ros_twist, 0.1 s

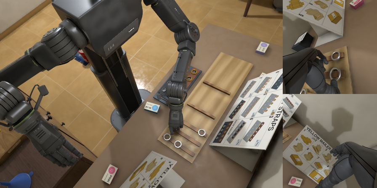R 330 -411 1195, 0 0 -100, 100 0 0, 81, tips 13 -10 103, 18 89 104, 3 90 105, -11 90 102, -24 88 86. L 426 -72 818, 0 0 -100, -57 82 0, 27, tips 13 -12 91, 13 -67 91, 6 -37 62, -8 -33 56, -18 -33 50. Base. Camera 653 -321 1690, -46 28 -84, 72 67 -17

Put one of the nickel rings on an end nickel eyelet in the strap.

right_twist: {linear: {x: 0.000, y: 0.000, z: 0.000}, angular: {x: 0.00, y: 0.00, z: 0.00}}
right_gripper: {position: 0.081}
right_thumb: {thumb_x: 0.000, thumb_y: 0.000, thumb_z: 0.000}
right_index: {index_x: 0.000, index_y: 0.000, index_z: 0.000}
right_middle: {middle_x: 0.000, middle_y: 0.000, middle_z: 0.000}
right_ring: {ring_x: 0.000, ring_y: 0.000, ring_z: 0.000}
right_little: {little_x: 0.000, little_y: 0.000, little_z: 0.000}
left_twist: {linear: {x: 0.008, y: -0.009, z: -0.076}, angular: {x: 0.00, y: 0.00, z: 0.00}}
left_gripper: {position: 0.027}
left_thumb: {thumb_x: 0.000, thumb_y: 0.000, thumb_z: 0.000}
left_index: {index_x: 0.000, index_y: 0.000, index_z: 0.000}
left_middle: {middle_x: 0.000, middle_y: 0.000, middle_z: 0.000}
left_ring: {ring_x: 0.000, ring_y: 0.000, ring_z: 0.000}
left_little: {little_x: 0.000, little_y: 0.000, little_z: 0.000}
cmd_vel: {linear: {x: 0.000, y: 0.000}, angular: {z: 0.00}}
